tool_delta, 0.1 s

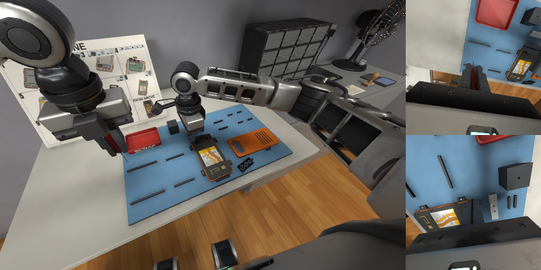R -39 372 328, 0 100 0, -40 0 92, 3. L -182 250 191, 0 100 0, 91 0 41, 12. Base. Head -15 47. Camera 405, 0 74 68, 100 0 0

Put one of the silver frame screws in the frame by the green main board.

R500500500500500504497 L500500500500500500488 B500500500 E499500
